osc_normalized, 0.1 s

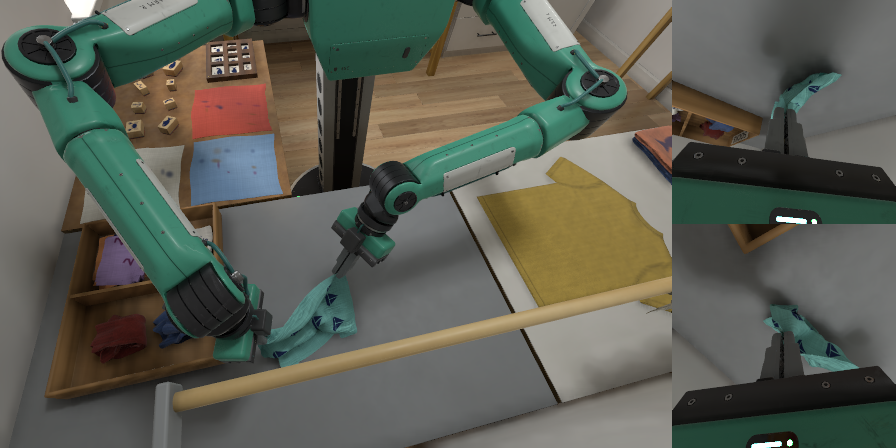R 677 -370 125, 4 14 -99, -97 26 0, 2. L 585 -198 128, 26 -49 -83, 88 48 -1, 2. Base. Camera 826 -283 719, -50 15 -85, 24 97 3

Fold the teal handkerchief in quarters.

[-0.036, 0.035, 0.058, 0.018, 0.001, -0.009, 0.92, -0.027, 0.053, 0.047, 0.002, 0.000, -0.043, 0.95, 0.000, 0.000, 0.000]
